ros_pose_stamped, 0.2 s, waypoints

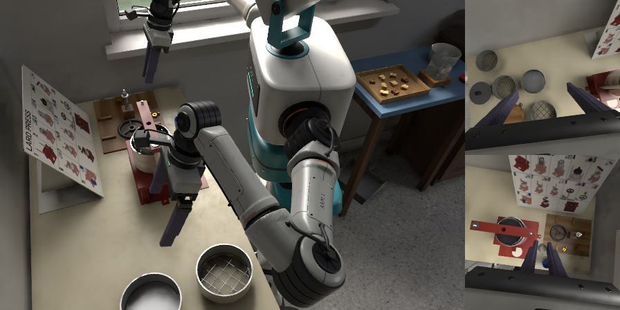R 433 -218 292, 28 8 -96, 27 -96 0, 23. L 369 309 312, 34 7 -94, 21 -98 0, 128. Base. Camera 284 798 997, -8 -69 -72, -100 8 4
right_pose: {position: {x: 0.4334, y: -0.2180, z: 0.2923}, orientation: {x: -0.980, y: -0.134, z: -0.146, w: 0.022}}
right_gripper: {position: 0.0229}
left_pose: {position: {x: 0.3689, y: 0.3087, z: 0.3119}, orientation: {x: -0.979, y: -0.103, z: -0.173, w: 0.018}}
left_gripper: {position: 0.1280}
base: {forward: 0.0000, left: 0.0000, turn_left: 0.000}

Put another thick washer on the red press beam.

right_pose: {position: {x: 0.4393, y: -0.1897, z: 0.3200}, orientation: {x: -0.980, y: -0.133, z: -0.145, w: 0.019}}
right_gripper: {position: 0.0119}
left_pose: {position: {x: 0.3688, y: 0.3087, z: 0.3119}, orientation: {x: -0.979, y: -0.105, z: -0.172, w: 0.018}}
